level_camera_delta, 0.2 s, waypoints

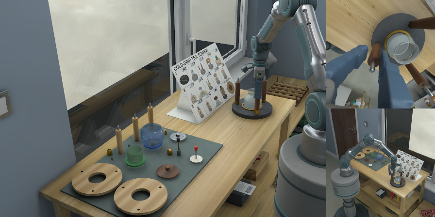R 416 823 1701, 0 100 0, 22 0 98, 31. Base. Camera 946, -2 46 89, 100 4 0

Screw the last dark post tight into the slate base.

R493500500500439500500 B500500500
